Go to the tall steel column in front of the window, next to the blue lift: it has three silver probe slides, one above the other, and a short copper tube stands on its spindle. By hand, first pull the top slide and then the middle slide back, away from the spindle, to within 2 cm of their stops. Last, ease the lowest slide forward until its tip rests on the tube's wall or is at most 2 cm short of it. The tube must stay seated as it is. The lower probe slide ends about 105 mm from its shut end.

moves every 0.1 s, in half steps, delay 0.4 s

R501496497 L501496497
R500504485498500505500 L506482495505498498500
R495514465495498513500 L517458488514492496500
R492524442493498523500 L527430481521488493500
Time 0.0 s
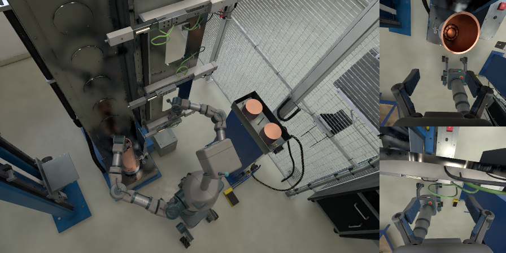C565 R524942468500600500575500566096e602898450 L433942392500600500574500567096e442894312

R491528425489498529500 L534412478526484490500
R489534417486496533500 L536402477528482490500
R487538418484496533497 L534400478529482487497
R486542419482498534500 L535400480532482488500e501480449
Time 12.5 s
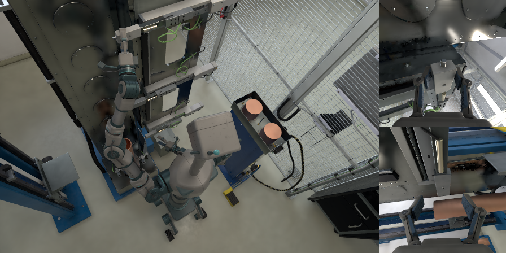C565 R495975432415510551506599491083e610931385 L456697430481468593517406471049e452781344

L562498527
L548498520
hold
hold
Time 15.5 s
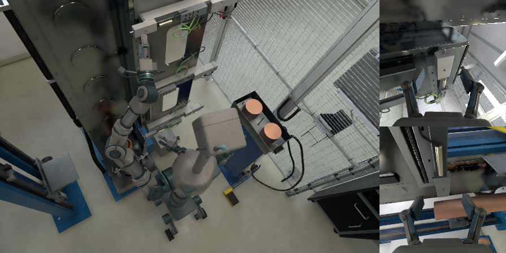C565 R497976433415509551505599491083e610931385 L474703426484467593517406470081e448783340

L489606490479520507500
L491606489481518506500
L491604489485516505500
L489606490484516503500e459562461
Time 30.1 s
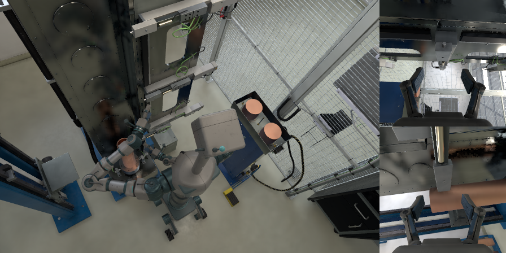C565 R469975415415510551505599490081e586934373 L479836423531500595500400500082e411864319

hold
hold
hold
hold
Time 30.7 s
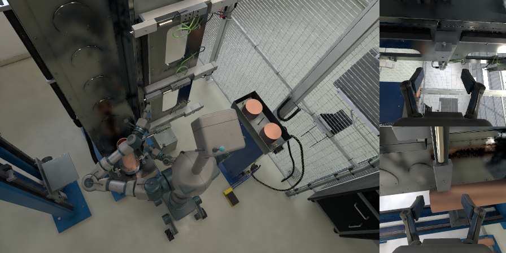C565 R469975415415510551505599490081e586934373 L479836423531500595500400500082e411864319

done
